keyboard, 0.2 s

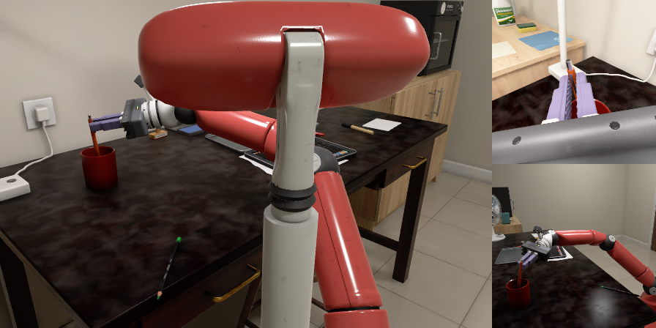R -354 266 909, -98 16 -9, -13 -24 96, 8. Camera 435, 0 37 93, 100 -1 0

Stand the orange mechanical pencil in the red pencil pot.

> a1 f27 x8
